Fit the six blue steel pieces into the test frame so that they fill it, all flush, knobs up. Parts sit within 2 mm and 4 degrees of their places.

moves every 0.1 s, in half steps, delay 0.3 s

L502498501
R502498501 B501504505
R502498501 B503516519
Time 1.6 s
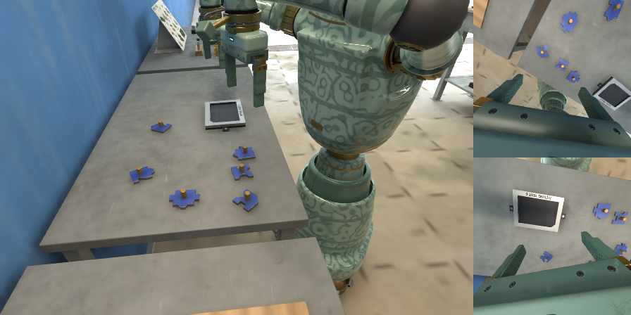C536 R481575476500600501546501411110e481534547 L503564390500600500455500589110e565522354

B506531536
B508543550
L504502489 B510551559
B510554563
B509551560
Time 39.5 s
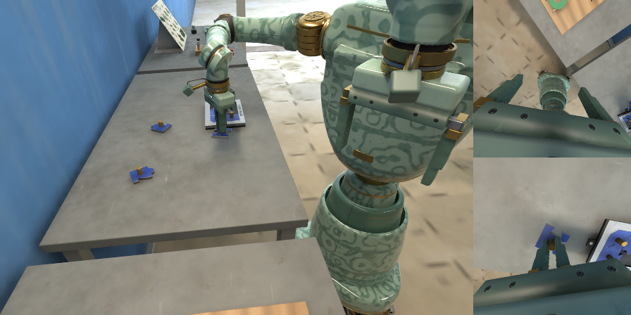C536 R484614440500600500440500580013e494554514 L550564328500600500429500571110e620522313

R502498580502426501500e565480559
R505498582500426500500
R508498581500426500500
R512498579502424501500
R517496577502424501500e575470535
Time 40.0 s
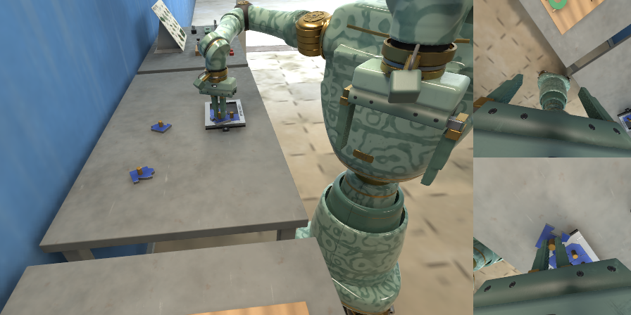C536 R483614463500600500402500521013e512548531 L550564328500600500429500571110e621521313

R520498577500428500500e576472529
R519500574500432500500e571468521
R518502560503442499500e555472514
R516508547503454499500
R512516528500472500500
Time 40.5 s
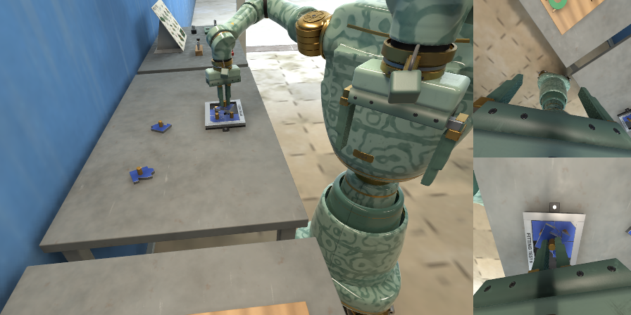C536 R487614484500600499412500453013e533539540 L550564328500600500429500571110e620521313

R506522513500486500500
R501522505
R499518502
R500512500
hold
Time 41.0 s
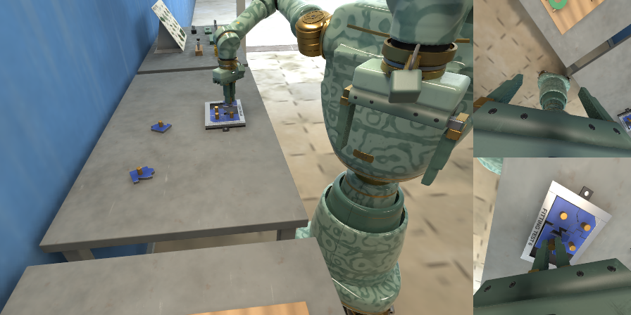C536 R491619493500600500430500429013e538536541 L550564328500600500429500571110e620521313

hold
hold
R503506499
R505514499
R504512500
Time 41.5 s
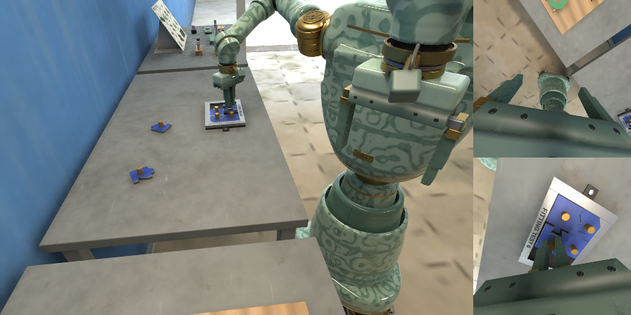C536 R490621493500600500430500429013e537537541 L550564328500600500429500571110e620521313

R502506501500502500500
R500504500
R501504498
R502506501
R502506501
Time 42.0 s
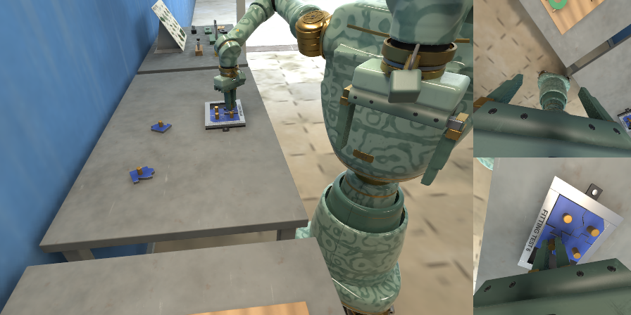C536 R491624493500600500429500429013e536538540 L550564328500600500429500571110e620521313

R500506500
R500504500
R500506500
R500508500
hold
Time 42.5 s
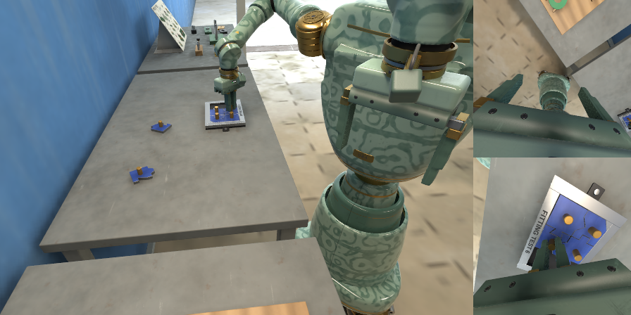C536 R491625493500600501429500429013e535538540 L550564328500600500429500571110e620521313

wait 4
R500508500500500500500
Re499510502
hold
hold
hold
R500500500
R500494500
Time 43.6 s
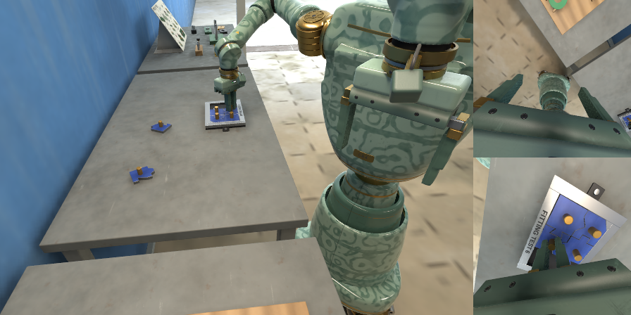C536 R491626493500600501429500429013e536539541 L550564328500600500429500571110e620521313

R501486498
R503480499
R502486501
hold
hold
hold
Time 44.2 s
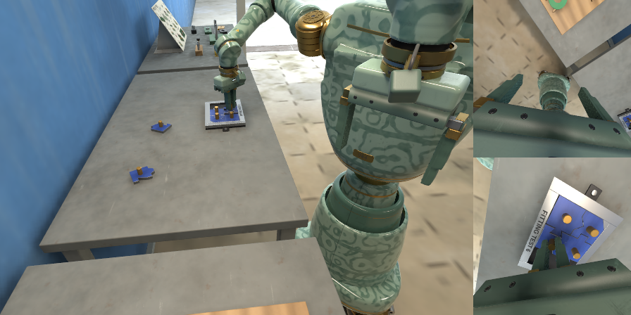C536 R491623493500600501429500429013e537538541 L550564328500600500429500571110e621521313

hold
R500498500
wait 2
R500500500
hold
R500502500
R500506500
R502508501
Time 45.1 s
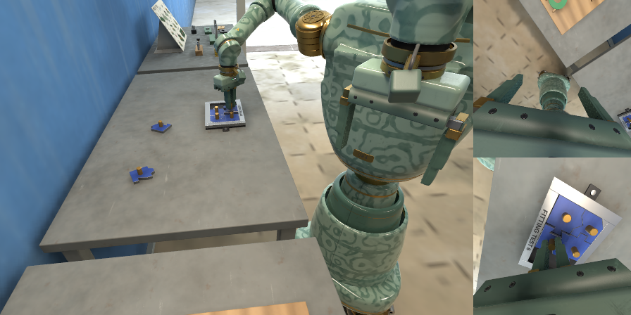C536 R491623493500600501429500429013e536538541 L550564328500600500429500571110e620521313

R502506501
R500504500
R500504500
hold
hold
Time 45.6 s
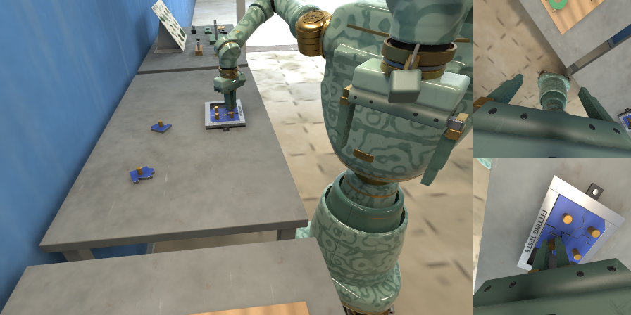C536 R491625493500600501429500429013e535538540 L550564328500600500429500571110e620521313

R502502501500500500511
hold
hold
hold
R500498500500500500514
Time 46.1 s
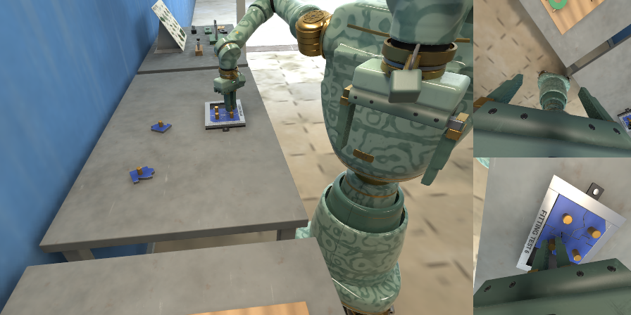C536 R491626493500600501429500429024e535538540 L550564328500600500429500571110e620521313

R500490500
R500482500
R500470500
R498462499e516496505
R479466492
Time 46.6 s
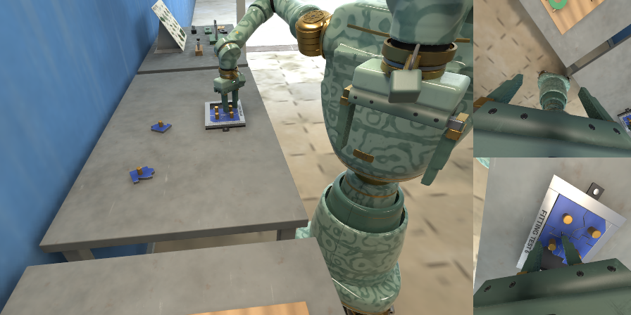C536 R491624493500600501429500429038e536538540 L550564328500600500429500571110e620521313

R455476485498500499500
R427488473
R402496465
R391498461e407532461
R387498459e407536452
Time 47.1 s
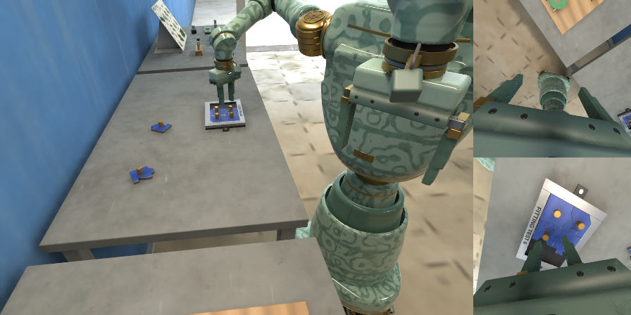C536 R484617491500600500429500429038e530538538 L550564328500600500429500571110e620521313

R385498458e411538445
R386500461e417542440
R388500462
R392500462
R410502468
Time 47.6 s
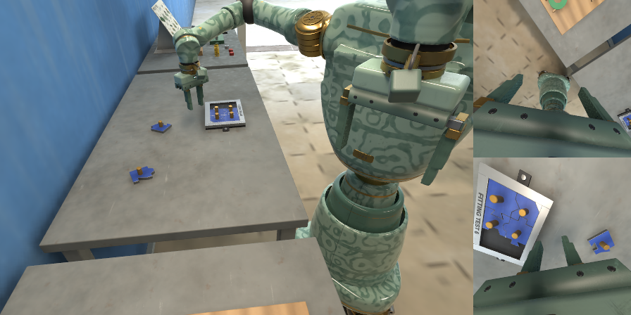C536 R453616480501600500429501429038e504548525 L550564328500600500429500571110e620522313

R431504476
R459506487
R479506497
hold
R497500501
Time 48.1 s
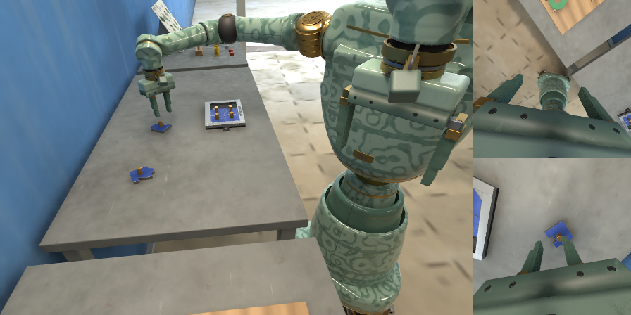C536 R429617471501600500429501429038e490558508 L550564328500600500429500571110e620522313

R500500500499500502500
hold
hold
hold
R502504501
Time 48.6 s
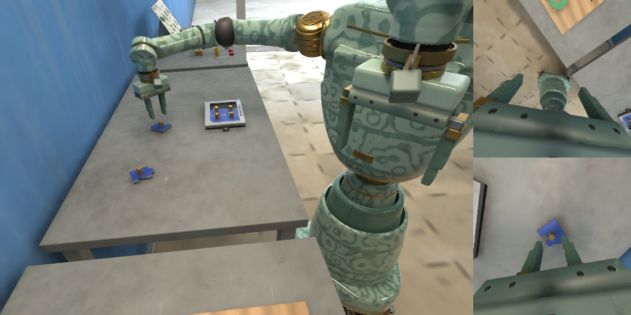C536 R427618471500600500429500429038e490558507 L550564328500600500429500571110e620522313

R502512501
R502524501
R501532498
R501532498
R502526501500500500486
R502516501
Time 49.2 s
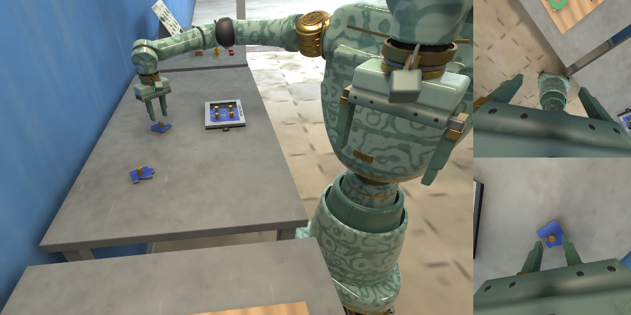C536 R427622471500600500429500429038e490559507 L550564328500600500429500571110e620522313

hold
R500500500
R500500500500500500476
hold
hold
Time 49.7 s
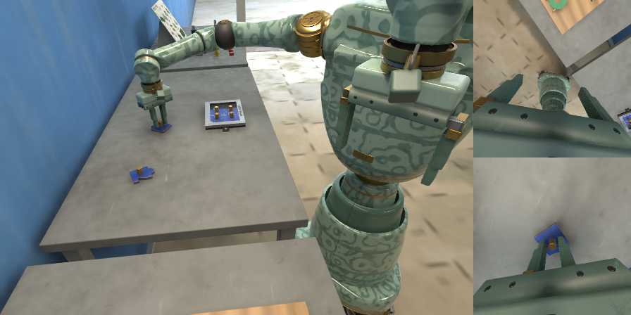C536 R427627471500600500429500429024e490560507 L550564328500600500429500571110e620522313

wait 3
R500492500
R502482501
R505462503500504500500
R510448506500512500500
R520446514500530500500
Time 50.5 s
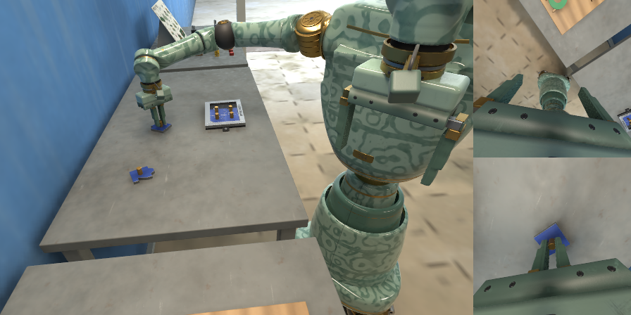C536 R427626471500600500429500429013e490560507 L550564328500600500429500571110e620522313

R531456523500546500500
R539470528500560500500
R544484531500568500500
R548494533498572499500
R547498535498572499500
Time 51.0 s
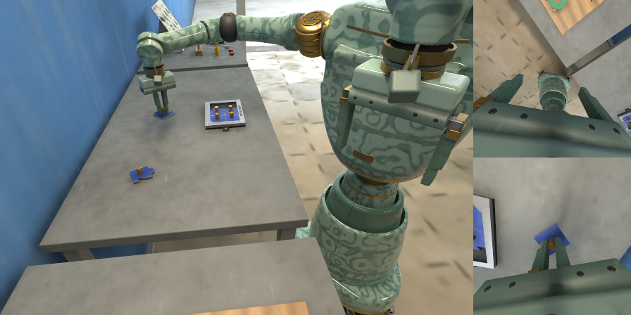C536 R434615476500600500410500457013e495554515 L550564328500600500429500571110e620522313

R547498535501572498500e535480535
R546496532501572498500e538486534
R546496532500572500500e539484532
R547498535498572499500e542482532
R547498535498572499500e544486531
